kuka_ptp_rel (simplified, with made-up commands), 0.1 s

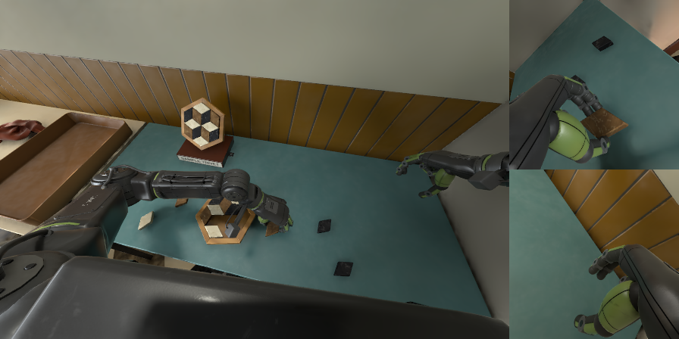R joints 105 97 -106 118 87 -54 1, 396 -402 216, -1 0 -100, 94 35 -1, 61, tips 15 9 124, 24 84 126, 7 85 125, -10 40 66, -21 39 59. L joints 51 32 -83 122 62 -55 -13, 273 -32 72, 1 -5 -100, 12 99 -5, 35, tips 15 -21 124, 24 -71 125, 6 -71 125, -10 -42 57, -22 -42 51. Torso joints 465. Base. Head 7 54. Camera 94 7 624, 58 7 -81, 12 -99 0

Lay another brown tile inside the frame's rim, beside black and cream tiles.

L: PTP_REL {A1 -1.46, A2 2.06, A3 1.03, A4 1.59, A5 -3.09, A6 0.34, A7 3.78}
L: GRIP(19.5)
